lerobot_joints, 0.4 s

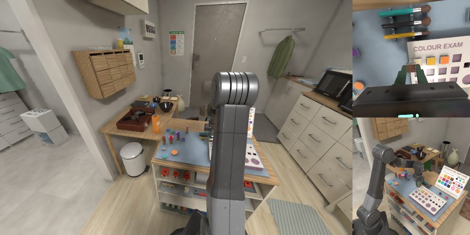R joints -32 36 83 0 61 8, 526 211 89, 0 0 -100, 41 -91 0, 25. Torso joints 335. Base. Camera -96 54 639, 69 50 -52, 58 -81 0
{"j1.pos": -31.6, "j2.pos": 36.3, "j3.pos": 82.6, "j4.pos": 0.1, "j5.pos": 60.9, "j6.pos": 7.6, "grip.pos": 22, "t1.pos": 334.6, "forward.pos": 0.0, "left.pos": 0.0, "turn_left.pos": 0.0}

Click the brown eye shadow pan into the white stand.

{"j1.pos": -20.0, "j2.pos": 36.8, "j3.pos": 79.5, "j4.pos": 0.1, "j5.pos": 63.6, "j6.pos": -4.5, "grip.pos": 0, "t1.pos": 334.6, "forward.pos": 0.1, "left.pos": 0.1, "turn_left.pos": 0.0}
